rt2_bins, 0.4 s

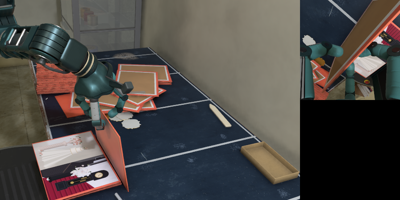R 239 -146 541, 18 3 -98, -98 -1 -18, 27, tips 0 -23 136, 18 10 137, -19 11 136. Camera -8 -776 972, 45 75 -48, 87 -49 6

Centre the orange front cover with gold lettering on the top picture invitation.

0 131 128 127 125 154 117 232 128 132 128 124 125 128 132 126 128
